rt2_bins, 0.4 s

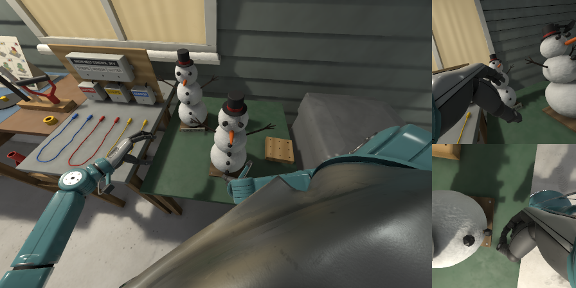R 303 -208 98, 85 8 -52, -48 -25 -84, 0, tips 17 40 106, 20 51 107, 7 44 67. L 511 2 239, -1 -76 -65, -58 53 -62, 85, tips 15 3 125, 21 -97 125, 4 -96 125. Base. Head -33 54. Camera 113 -40 703, 49 -32 -81, -55 -84 0

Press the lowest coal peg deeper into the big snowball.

0 111 143 133 128 128 128 243 128 119 130 127 139 129 128 128 132 128 128 128 128 128 128 29 128 128 128 128 128 128 128 128 128 128 128 128 128 128
